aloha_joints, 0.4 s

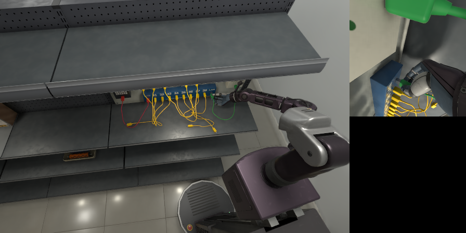R joints 59 50 -83 85 96 -24 143, 586 -132 1137, 59 80 -6, 2 -9 -100, 7, tips 12 30 104, 16 50 105, 3 49 105, -11 44 102, -23 46 92. Torso joints 940. Base. Camera 33 276 2001, 48 -14 -87, -29 -96 -1
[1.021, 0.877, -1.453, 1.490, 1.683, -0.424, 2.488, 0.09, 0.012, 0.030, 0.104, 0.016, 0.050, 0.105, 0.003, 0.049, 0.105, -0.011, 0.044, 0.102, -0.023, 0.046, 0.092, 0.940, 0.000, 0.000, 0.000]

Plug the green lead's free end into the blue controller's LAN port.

[1.031, 0.877, -1.460, 1.490, 1.666, -0.431, 2.506, 0.00, 0.014, 0.053, 0.094, 0.016, 0.034, 0.098, 0.004, 0.041, 0.101, -0.011, 0.044, 0.102, -0.023, 0.046, 0.092, 0.940, 0.000, 0.000, 0.000]
